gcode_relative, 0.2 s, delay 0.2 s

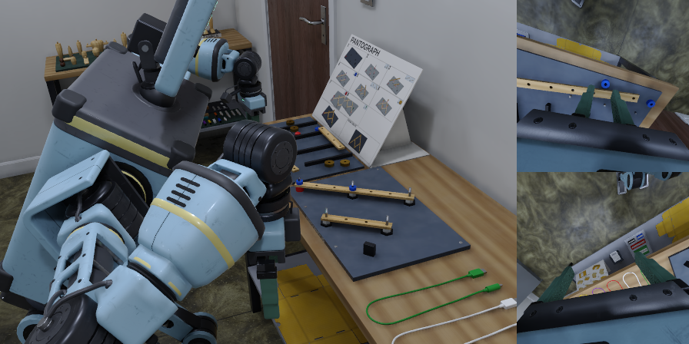R 349 -384 231, 0 -1 -100, 0 100 -1, 110. L 278 530 56, 0 0 -100, -40 92 0, 31. Base. Camera 386 -996 744, -6 88 -48, 100 3 -8

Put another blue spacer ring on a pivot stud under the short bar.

T2 G91 G1 X-1.0 Y0.4 Z-2.1 A-0.1 B-0.1 C0.7 S30.8
